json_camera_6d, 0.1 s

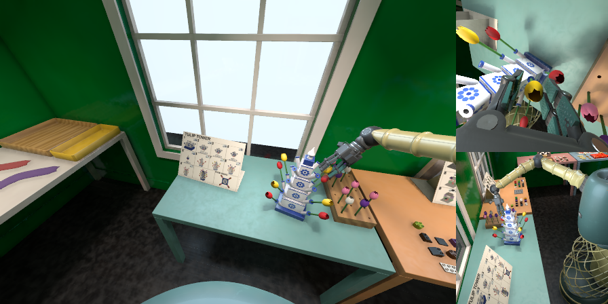R 496 90 799, -55 68 48, 80 59 8, 44. Base. Camera 793, 0 -79 -61
{"arm": {"position": [0.496, 0.090, 0.799], "rotation": [0.233, -0.431, 0.871, 0.804, 0.589, 0.076], "gripper": 0.044}, "base": [0.000, 0.000, 0.000]}

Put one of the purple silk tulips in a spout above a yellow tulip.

{"arm": {"position": [0.512, 0.069, 0.789], "rotation": [0.235, -0.433, 0.870, 0.808, 0.584, 0.072], "gripper": 0.044}, "base": [0.000, 0.000, 0.000]}
